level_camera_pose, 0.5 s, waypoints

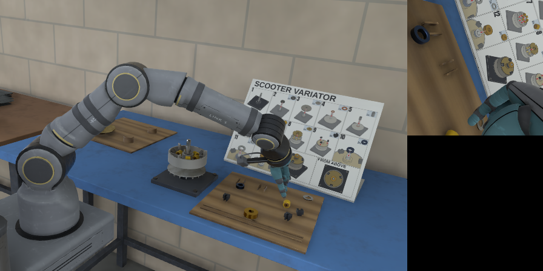R 247 405 802, 32 94 -11, 33 0 94, 12, tips 13 22 104, 13 56 105, 6 37 62. Base. Camera 456, 3 32 95, 100 -9 0
R562601450532594489533500594012t500500500i500500500m500500500 B500500500

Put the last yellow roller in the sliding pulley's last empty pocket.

R564608450532594488533500594012m500499499
